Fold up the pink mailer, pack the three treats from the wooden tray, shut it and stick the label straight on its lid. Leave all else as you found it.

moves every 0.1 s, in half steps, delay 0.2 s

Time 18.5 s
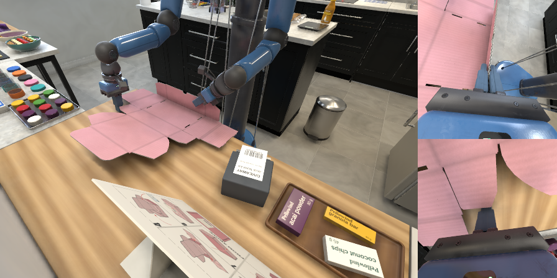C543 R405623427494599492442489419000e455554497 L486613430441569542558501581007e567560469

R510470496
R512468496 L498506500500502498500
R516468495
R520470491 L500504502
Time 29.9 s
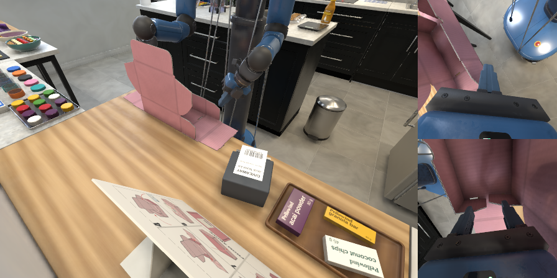C543 R443605442500600499442499419063e471560516 L511610421452585520588546512000e570557482

R496516500502500500500 L443506464
L441506472
L442504496
L441502520
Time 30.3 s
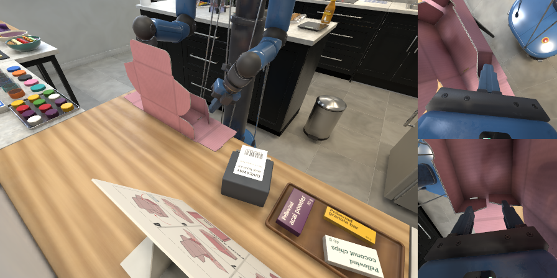C543 R443605442500600499441499419062e471560515 L500610412452586520588546512000e566560470

L445496536
L450490544
L468490553
L488494558
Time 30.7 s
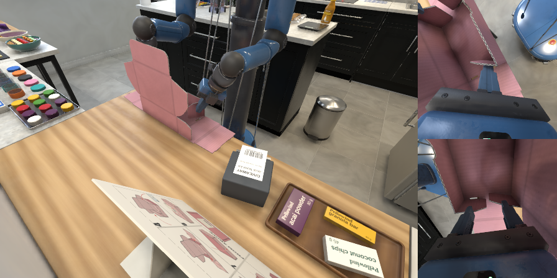C543 R442605442500600499441499419062e471560515 L488610415453586520588546512000e565561466

L497498538
L499500514
hold
hold
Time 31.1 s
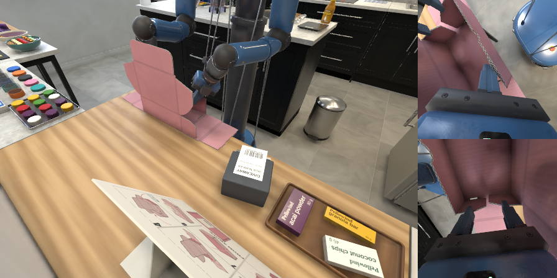C543 R442605442500600499442499419062e471560515 L484609425452586519588546512000e570560469

L505458484
L513422468500500502500
L522440451496502512500
L527474435491506526500
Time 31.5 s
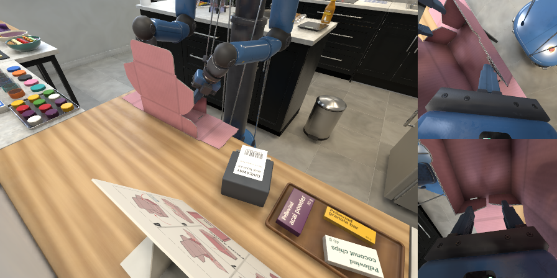C543 R442605442500600499442499419062e471560515 L484605425452586520588546512000e569560469

L529488427489506532500
L531492427487506532500
L527494425487506530500
L521498421491504524500
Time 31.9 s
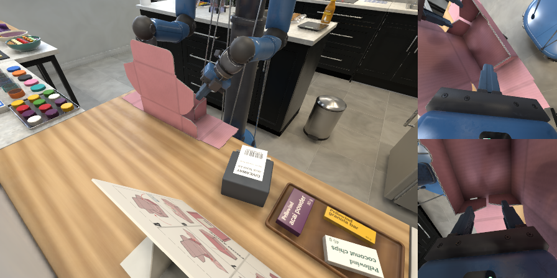C543 R442605442500600499442499419062e471560515 L490596412439578517579561507000e566560470

L509506410495502514500
L498514400
L492516396
L488520401
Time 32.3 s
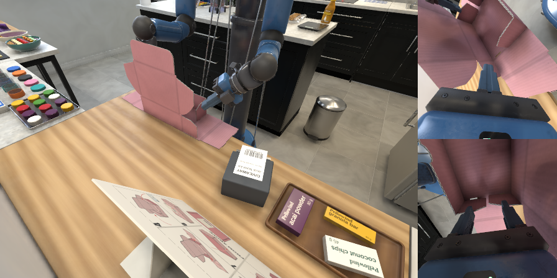C543 R442605442500600499442499419062e471560515 L495596391426566515567575500000e559561456

L471542429
L453562462
L444546498
L445518522
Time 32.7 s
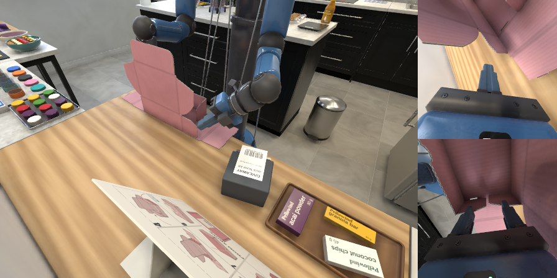C543 R442605442500600499442499419062e471560515 L491602374426566515567575500000e555559442

L463504535
L485502537
L508504542
L526508549
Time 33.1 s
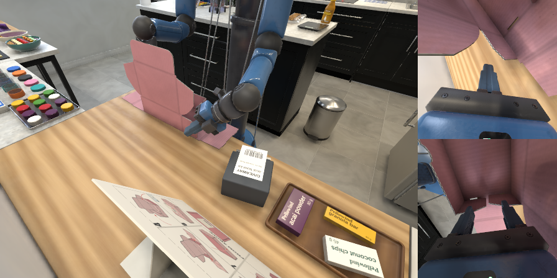C543 R442605442500600499442499419062e471560515 L481608377427566514567574500000e553559442

L526512553
L514514557
L494514556
L476510553
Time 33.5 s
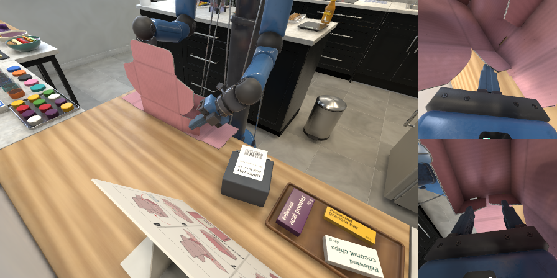C543 R442605442500600499442499419062e471560515 L485609389427566514567574500000e558561455

L464504553
L458502550
L452500546
L449498536
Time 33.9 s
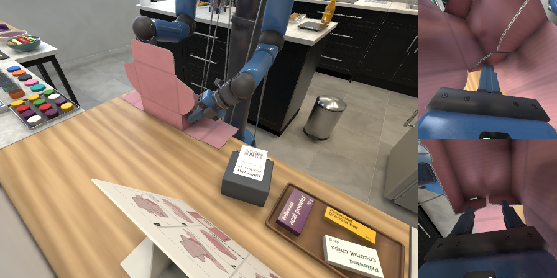C543 R442605442500600500442499419062e471560515 L481611399427567514567574500000e561561461

L445500512
L446500490
L464500489
R500518502
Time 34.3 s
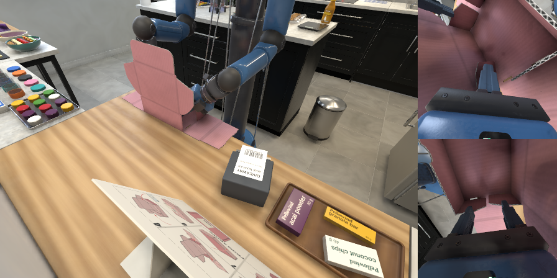C543 R442605442500600499442499419062e471560515 L471611407427567514567574500000e561561461

L498502498
hold
L502494500
L520462507
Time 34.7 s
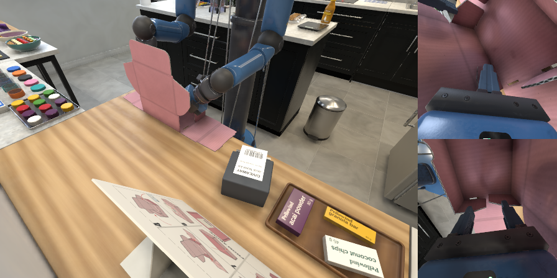C543 R442605442500600499441499419062e471560515 L467611406427566514567574500000e559561459

L542432512498502498530
L564440500494512492500
L581466483491522484500
L587480471489526480500
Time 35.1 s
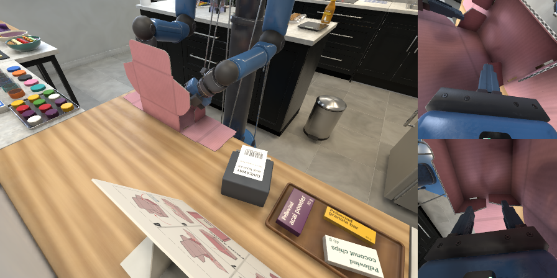C543 R442605442500600499441499419062e471560515 L471603407427567514567574499000e562561462

L589484467487528477540
L591498468489526478535
L593514468489524480500
L595530470491524482500
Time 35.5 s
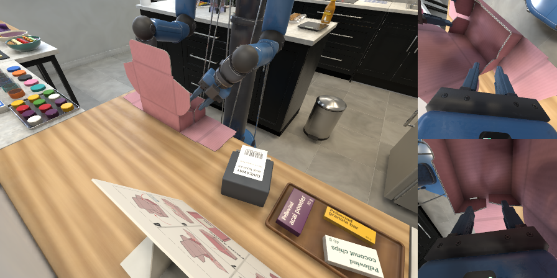C543 R442605442500600499441499419062e471560515 L492596401442579520575562477051e560561460

L597542470491522484500
L599548470491520484500
L599548470491520482500
L599546468491520482500
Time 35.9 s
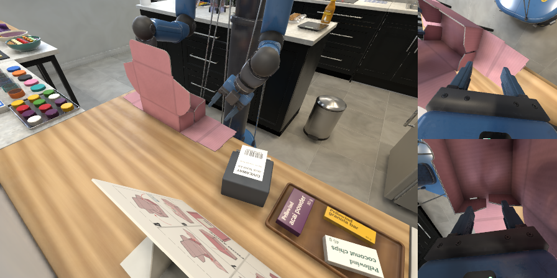C543 R442605442500600499441499419062e471560515 L511602395454586522577552462064e560561458

L597548468491520484500
L581558475493518486500
L561564480494512488500
L535542487496506492500
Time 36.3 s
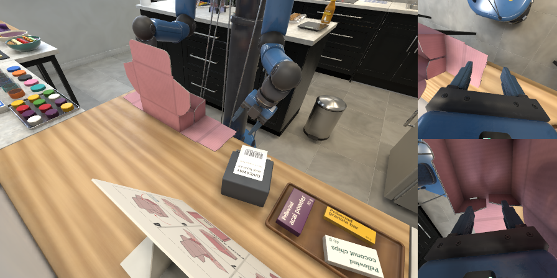C543 R442605442500600499441499419062e471560515 L532612388467592522575540448064e559561455

hold
L500502500
L498502500
hold
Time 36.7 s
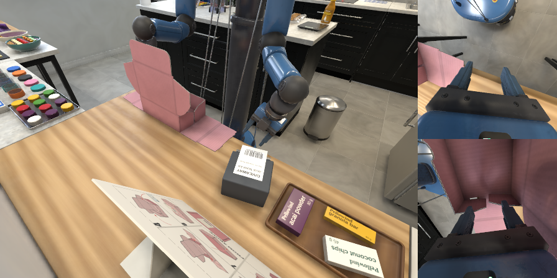C543 R442605442500600499441499419062e471560515 L541620385473594521574534442064e560561453

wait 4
L498500498
hold
hold
hold
L486522501
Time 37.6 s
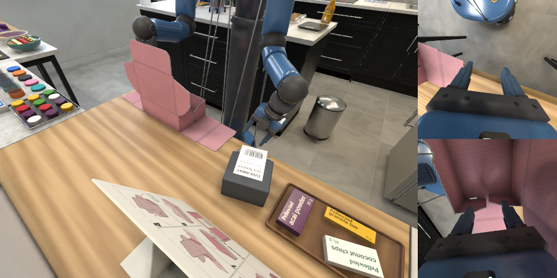C543 R442605442500600499441499419062e471560515 L541621385473594521574534442064e560561453

L476544503
L472552505
L472552505
L472552505
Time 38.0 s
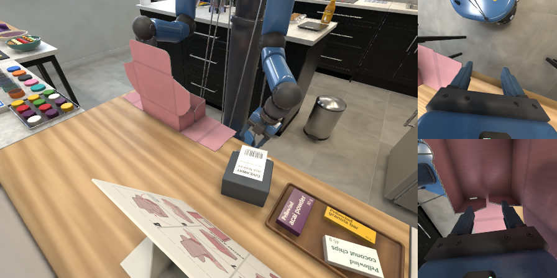C543 R442605442500600499441499419062e471560515 L537628386473594521574534442064e559561452

L474544505
L484512501496500496500
L494478500492500490500
L500460500489500486500
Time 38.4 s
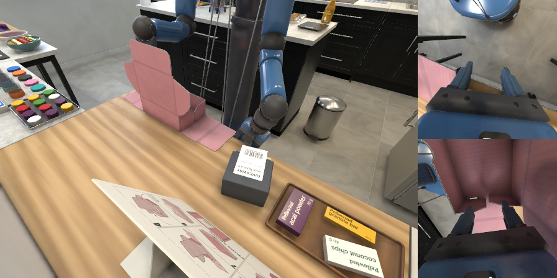C543 R442605442500600499441499419062e471560515 L532637388474594521574534442064e559561451

L500452500487500483500
L496442502487502479500
L492436504485500477500
L486434507485500479500
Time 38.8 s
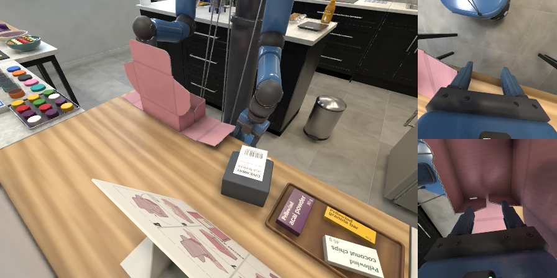C543 R442605442499600499441499419062e471560515 L532626387486599510577517439063e560561458

L480434511487502485500
L471438513488502492500
L461442515488500498500
L452448510488500504500
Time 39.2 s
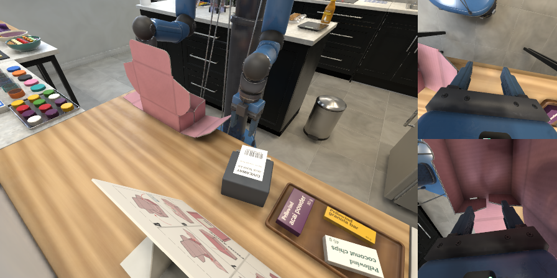C543 R442605442500600499441499419062e471560515 L528611389497600499578502438064e561561462

L444454508488502508500
L438460508488502510500
L434464505490500512500
L430470503490500510500
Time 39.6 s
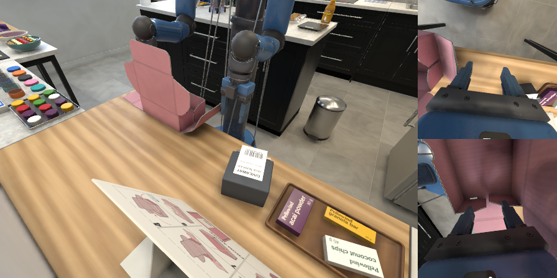C543 R442605442500600500441499419062e471560515 L519602391493599491578499437064e562561464

L428474503488500510500
L428480505488500510500
L428486505490500510500
L430494507490500510500
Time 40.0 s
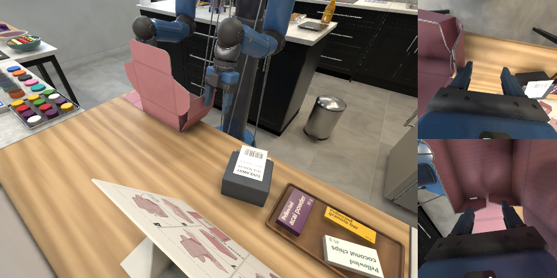C543 R442605442500600499441499419062e471560515 L502595393485597481578499437064e562561461

L434504511488500510500
L441508522488500510500
L449510532490500510500
L453518532492502510500
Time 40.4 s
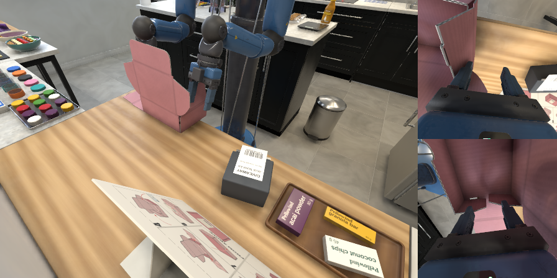C543 R442605442500600499441499419062e471560515 L488595397478594472578499437064e561561460

L459528530492502510500
L473542521492500508500
L486550511492500508482
L490538510
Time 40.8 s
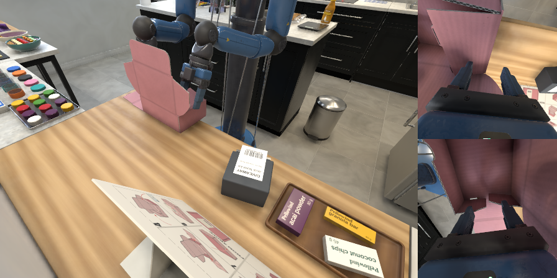C543 R442605441500600499441499419062e471560515 L480599402473590466578500437064e563561462

L488522510
hold
L498504500
hold
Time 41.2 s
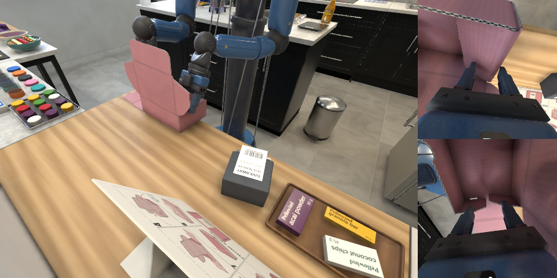C543 R442605442500600499441500419062e471560515 L478605405470588464578500437046e566561463

hold
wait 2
L504518492500502498500
L506532488500504498500
L504540490
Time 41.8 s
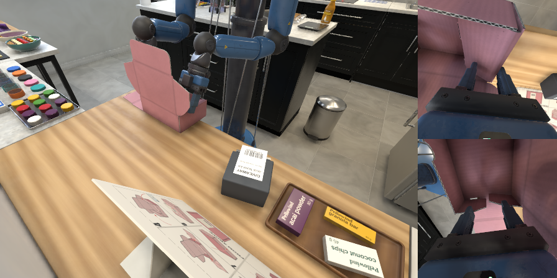C543 R442605442500600499441500419062e471560515 L478605405470588464578500437046e566561463

L502542494
L500542498
L500540498500500500493
L500526496
